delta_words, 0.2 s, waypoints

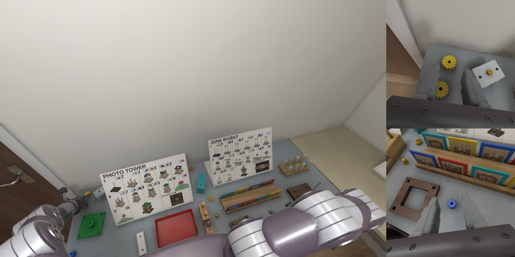R 373 868 293, -52 70 48, 69 1 73, 40. L -608 900 399, -20 72 67, 96 0 29, 41. Base. Head -17 43. Camera 1737, 0 68 73, 100 0 0

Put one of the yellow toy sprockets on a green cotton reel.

R right 0 tipaway 0 L left 5 down 7 away 13 B500500500 E500500
